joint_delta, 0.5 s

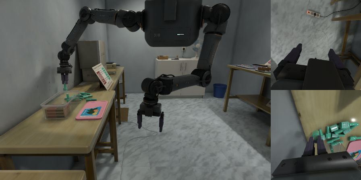R joints 15 106 -96 72 2 36 69, 100 -799 118, 18 4 -98, -36 93 -2, 14. L joints 8 -6 -38 86 -1 -96 39, 390 -38 14, 0 0 -100, 0 -100 0, 94. Torso joints 440. Base. Camera 1043 107 408, -91 -30 -29, -31 95 -1

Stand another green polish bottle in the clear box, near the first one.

R326658706759438297049499 L500500500499500501500500 B500500500
